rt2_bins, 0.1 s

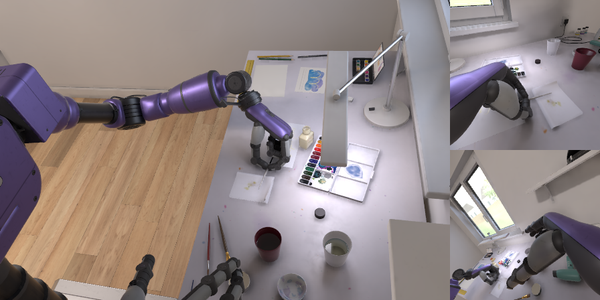R 643 11 1134, 10 92 -37, 98 -3 17, 168, tips 26 -18 216, 37 182 218, 7 183 219, -22 184 213, -49 181 180. L 712 594 754, -8 -51 -86, -99 15 0, 0, tips 29 -67 196, 32 -92 198, 12 -75 119, -17 -71 107, -37 -70 96. Camera 900 -321 1892, -24 64 -73, 97 20 -14

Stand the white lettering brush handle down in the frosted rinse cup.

0 128 128 128 128 128 128 0 128 128 128 128 128 128 128 128 128 128 128 128 128 128 128 128 128 129 128 128 128 254 128 128 128 128 128 128 128 128 128 128 128 128 128 128 128
